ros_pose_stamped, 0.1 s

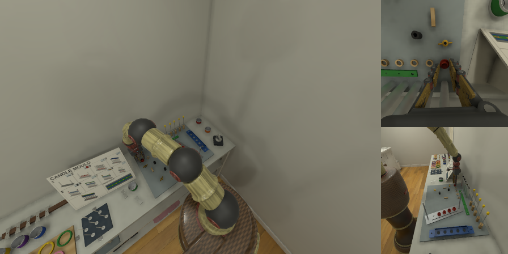R 690 179 61, 0 -1 -100, -5 100 -1, 28. Base. Camera 44 148 1054, 52 -39 -76, -60 -80 1
pose: {position: {x: 0.6905, y: 0.1785, z: 0.0610}, orientation: {x: 0.027, y: -1.000, z: 0.004, w: 0.002}}
gripper: {position: 0.0278}
base: {forward: 0.0000, left: 0.0000, turn_left: 0.000}

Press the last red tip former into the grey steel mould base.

pose: {position: {x: 0.6913, y: 0.1788, z: 0.0518}, orientation: {x: 0.027, y: -1.000, z: 0.004, w: 0.000}}
base: {forward: -0.0001, left: 0.0000, turn_left: 0.000}
